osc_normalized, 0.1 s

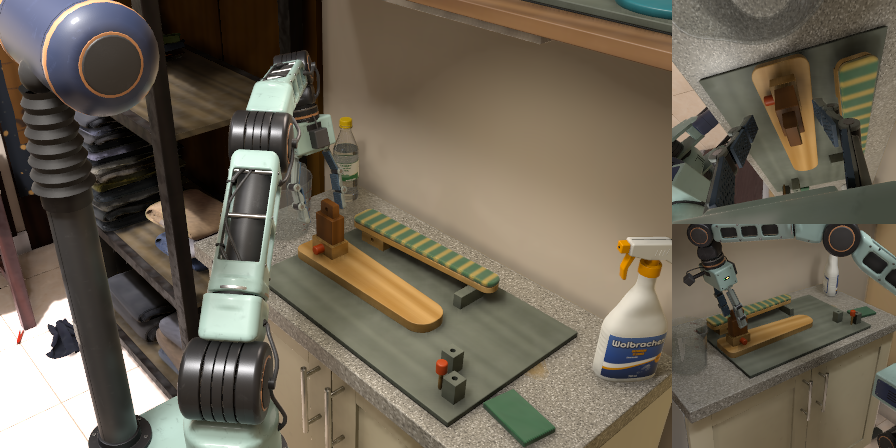R 489 379 132, 0 -28 -96, 100 1 0, 82. Base. Camera -314 -647 865, 54 66 -51, 77 -64 -1

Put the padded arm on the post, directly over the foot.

[0.028, -0.034, 0.119, 0.044, 0.001, 0.006, -0.19, 0.000, 0.000, 0.000]
